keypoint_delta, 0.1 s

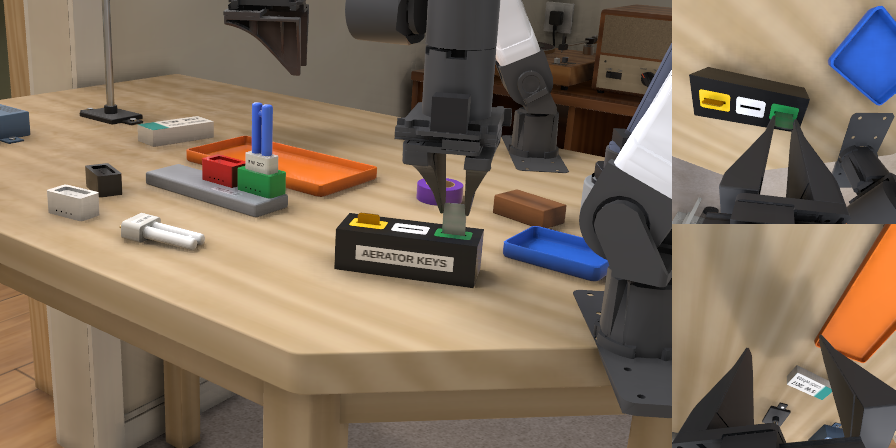R -45 201 1264, 1 100 1, -8 1 -100, 75. L 117 244 777, 1 100 0, 97 -1 -25, 20. Camera 315, 1 33 94, 100 -4 0

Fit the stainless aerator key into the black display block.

L500504500491499502510499497
